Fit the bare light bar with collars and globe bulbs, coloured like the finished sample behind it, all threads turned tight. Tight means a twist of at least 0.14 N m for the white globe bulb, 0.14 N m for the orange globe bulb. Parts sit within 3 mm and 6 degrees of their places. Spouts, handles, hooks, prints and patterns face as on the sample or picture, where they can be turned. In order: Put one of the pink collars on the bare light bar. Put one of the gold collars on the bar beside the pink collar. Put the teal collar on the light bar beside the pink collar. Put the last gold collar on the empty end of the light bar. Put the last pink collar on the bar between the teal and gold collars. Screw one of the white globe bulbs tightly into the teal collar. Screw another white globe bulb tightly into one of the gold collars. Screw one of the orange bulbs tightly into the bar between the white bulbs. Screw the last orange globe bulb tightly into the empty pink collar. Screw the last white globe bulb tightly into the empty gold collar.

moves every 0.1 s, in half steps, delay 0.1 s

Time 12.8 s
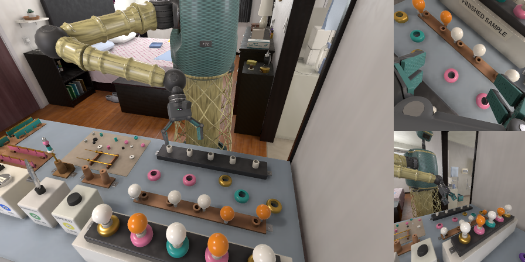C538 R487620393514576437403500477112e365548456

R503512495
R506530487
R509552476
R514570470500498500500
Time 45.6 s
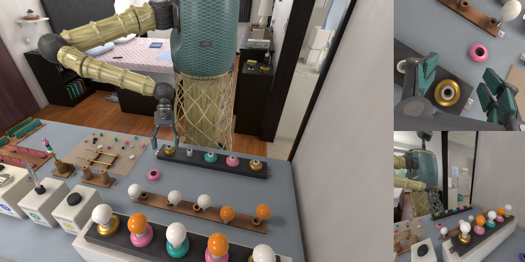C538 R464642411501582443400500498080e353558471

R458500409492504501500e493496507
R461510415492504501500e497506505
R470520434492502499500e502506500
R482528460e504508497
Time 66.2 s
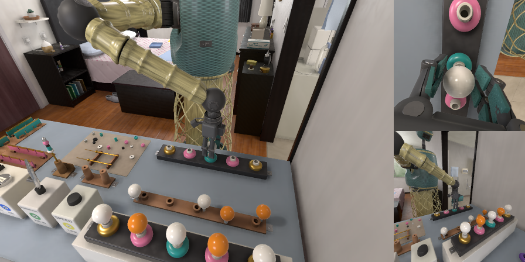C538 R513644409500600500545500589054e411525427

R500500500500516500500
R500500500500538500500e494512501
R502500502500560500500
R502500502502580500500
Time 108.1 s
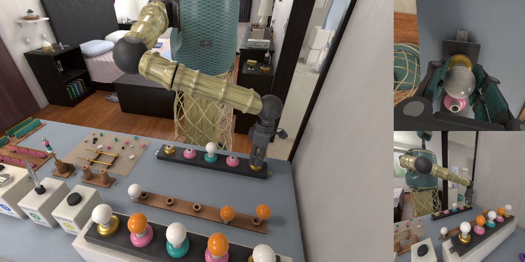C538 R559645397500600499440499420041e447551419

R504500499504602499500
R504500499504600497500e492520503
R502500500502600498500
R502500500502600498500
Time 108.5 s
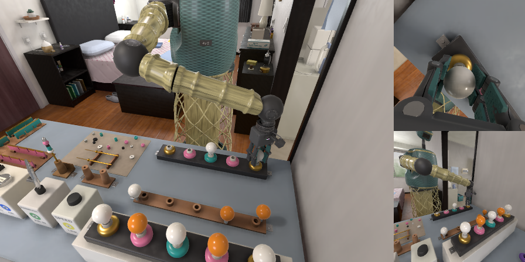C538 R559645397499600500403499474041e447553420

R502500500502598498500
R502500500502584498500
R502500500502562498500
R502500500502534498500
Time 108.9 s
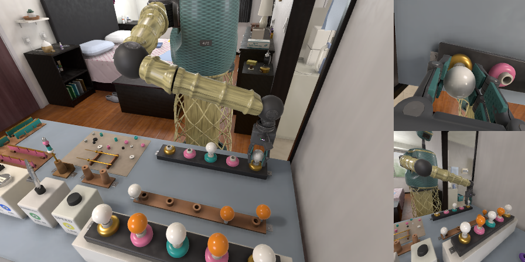C538 R559645397500600501410499543041e446555420

hold
R502500500500502498500
hold
hold
R502500500500494498513
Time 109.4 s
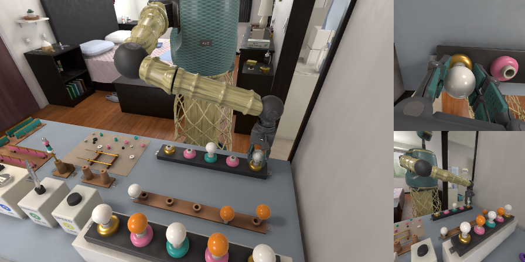C538 R559645397500600501412499548041e446555420

R502500500500484498500e496504501
R500500500498462498500
R498500500498438498500
R500498498500418498500
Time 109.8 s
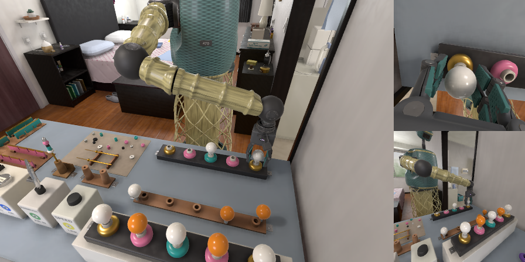C538 R559645397500600501406500535054e446555420

R500500500500406498500e498498500
R500500500500402500500
R500500500498398500500
R500500500498398498500
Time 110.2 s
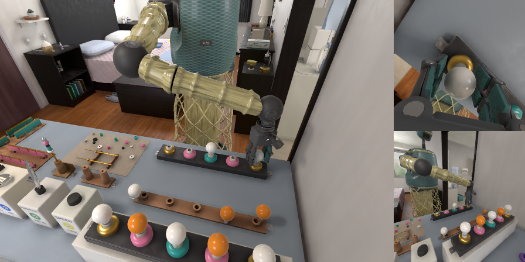C538 R559645397500600501405501469054e446553420

R500500502500398498500
R500498500500400500500e500496500
R500498500498400500500
R500500500498398498500
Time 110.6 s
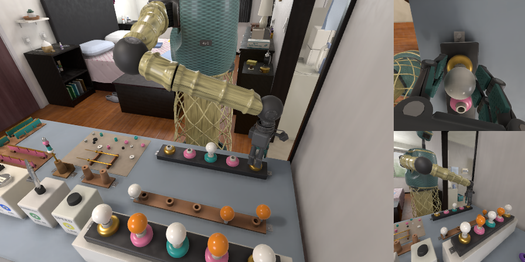C538 R559645397501600501452501412054e447551419

R502500500500398498500
R500500500500398500500
R500500500498400500500e502498500
R500500502498400500500
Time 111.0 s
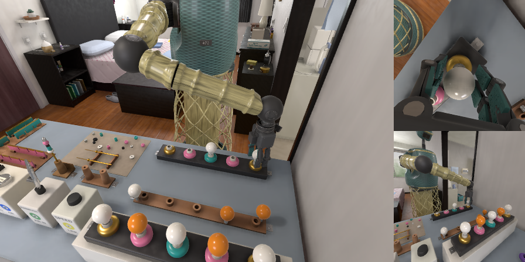C538 R559645397501600501527501404054e448549419

R500500502500398500500
R502498500500398498500
R502500500500400498500
R500500500498400500500e500498500
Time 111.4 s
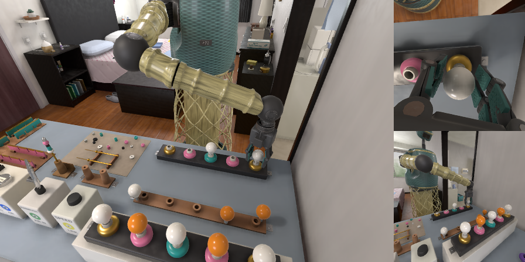C538 R559645397501600501590500457054e448547419

R500498500498398500500
R500500502500400500500
R500500500500400500500
R500500500500398498500
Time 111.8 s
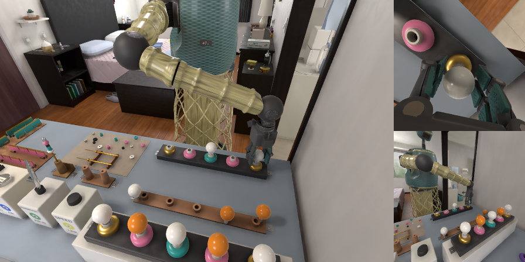C538 R559645397500600501598499522054e449546419

R500498500500402498500e496502501
R500500502498418500500
R500500502498438500500
R500500500500466500500
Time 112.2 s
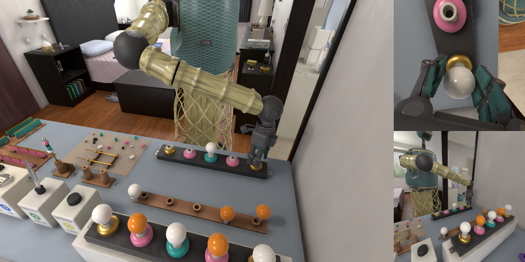C538 R559645397500600501560499580054e449546419

hold
R500500500
hold
R502498500500500500483
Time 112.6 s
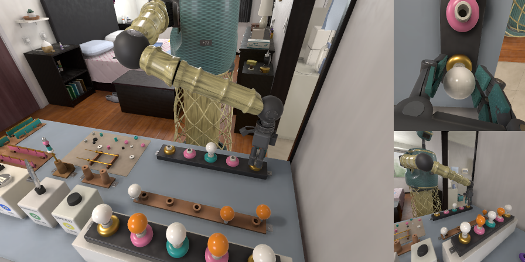C538 R559645397500600501548499588054e449546419

R500500500500506500500
R500500500500516500500
R500500502500536500500
R500500502500560500500
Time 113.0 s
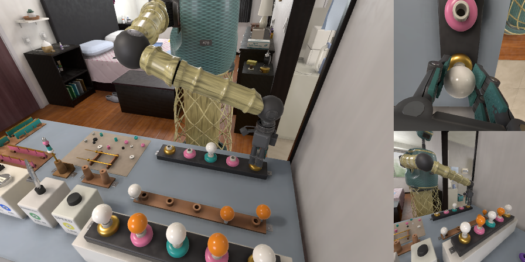C538 R559645397500600501552499585041e449545419

R500502502500582500495
R500502502500598502500e498506500
R500502502502604502500
R501502504502606502500
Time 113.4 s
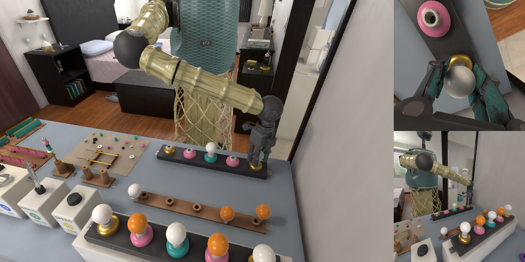C538 R559645397501600500590499543041e449546419

R501502504500604502500e498510502
R501502504500604502500
R503502504502606502500
R503502504502604502500
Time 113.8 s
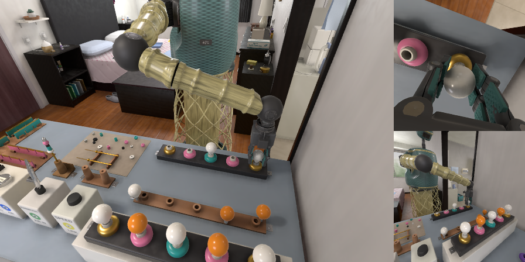C538 R559645396501600500594499467041e448548419

R503500504502604502500
R503500504502604502500e502510500
R503500504504606501500
R502500502504604501500
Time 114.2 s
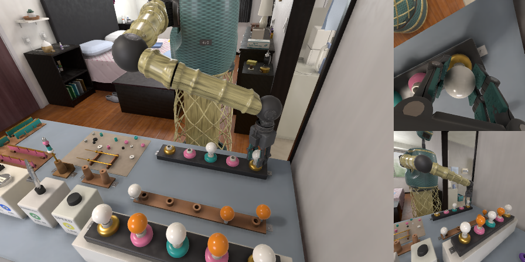C538 R559645397501600500543499410041e447549419

R504500501504604501500
R504500501504606501500e502516502
R504500501504606501500
R504500501504604499500
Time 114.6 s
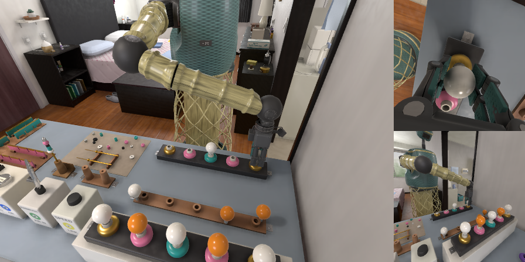C538 R559645397500600499467499406041e447550419

R504500501504604497500
R504500499504604497500e494518503
R504500499504606497500
R504500499504606497500
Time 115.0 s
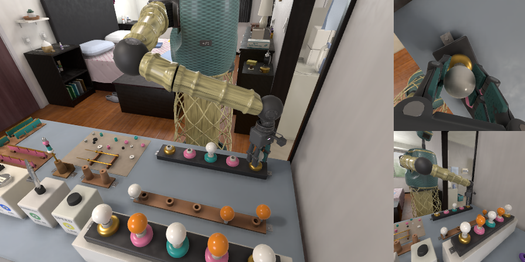C538 R559645397499600500406499466041e447553420

R504500499502602498500
R502500500502592498500e490520503
R502500498502580498500
R502500498500562498500
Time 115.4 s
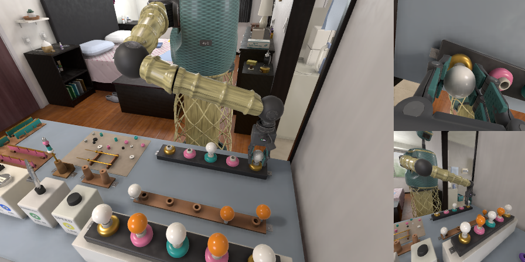C538 R559646397499600501404499529041e447555420

R502500498500546498500
R502500498500526498500
hold
R500500500500500500500
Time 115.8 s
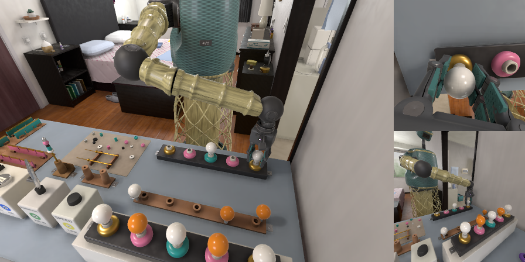C538 R559646397500600501419499559041e446556420

hold
hold
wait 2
R500500500498508500500
R500500500496518501500
